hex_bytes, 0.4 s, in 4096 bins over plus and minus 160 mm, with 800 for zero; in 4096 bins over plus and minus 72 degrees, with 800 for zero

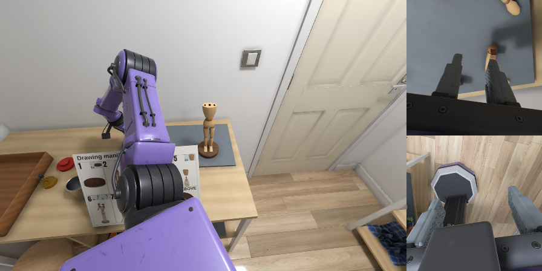R 481 352 -165, 0 100 0, 47 0 -88, 94. L -354 623 584, 16 97 16, -87 6 49, 35. Base. Head 62 47. Camera 723, 0 73 69, 100 0 0

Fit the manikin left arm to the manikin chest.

8008008008008008000008839078D67EE7E07989FD800800800800800
